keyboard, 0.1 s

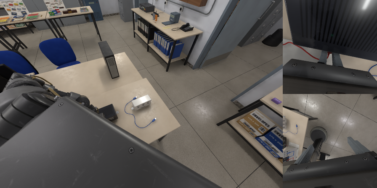R 538 151 -17, 0 100 0, 88 0 -48, 110. L -320 771 245, 4 100 -9, 90 0 45, 16. Base. Head 29 54. Camera 827, 0 81 58, 100 0 0

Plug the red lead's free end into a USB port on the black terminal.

L> z14
